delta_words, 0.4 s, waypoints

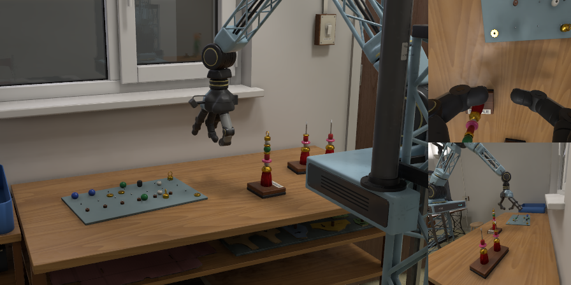R 14 460 1700, 0 100 0, -42 0 91, 30, tips 0 -28 158, 30 124 157, 0 26 160, -30 125 156. Base. Camera 629, 0 26 97, 100 0 0

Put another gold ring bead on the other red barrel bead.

R left 69 down 118 near 51 cw 12 close 1t500500500i500500500m500500500r500500500 B500500500
